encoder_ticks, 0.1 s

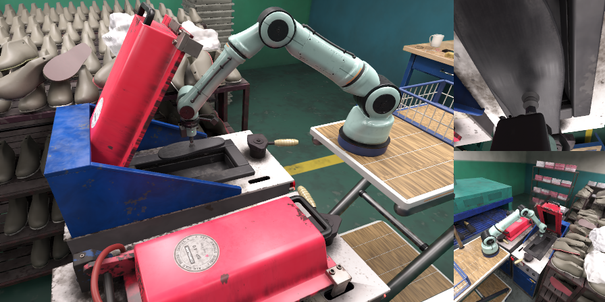R joints 22 54 3 85 -3 41 -17, 826 -344 922, 0 1 -100, -2 -100 -1, 0. Camera 1069 607 1558, -31 -77 -56, -93 37 1
2303,2660,2081,3018,2013,2517,1851,0

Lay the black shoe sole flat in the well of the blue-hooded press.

2314,2733,2083,2968,2004,2492,1845,0
